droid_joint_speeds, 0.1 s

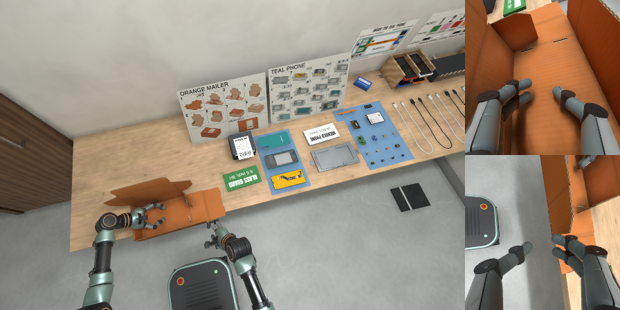R joints -34 18 119 39 -56 -2, 331 -205 52, 43 41 -81, 90 -7 44, 29, tips 0 -24 144, 12 22 145, -12 22 145. L joints 7 -8 75 39 -77 -21, 466 10 25, 10 -71 -69, -95 14 -27, 32, tips 0 24 146, 12 -24 147, -12 -25 147. Torso joints 863. Base. Camera 221 -301 1094, 39 -7 -92, -24 -97 -3

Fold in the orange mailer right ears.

[0.22, -0.63, -0.14, -0.39, -0.39, -0.23, 0.68, 0.000, 0.000, 0.000, 0.000, 0.000, 0.000, 0.000, 0.000, 0.000, 0.00, 0.00, 0.00, -0.01, 0.00, 0.00, 0.67, 0.000, 0.000, 0.000, 0.000, 0.000, 0.000, 0.000, 0.000, 0.000, 0.000, 0.000, 0.000, 0.00]
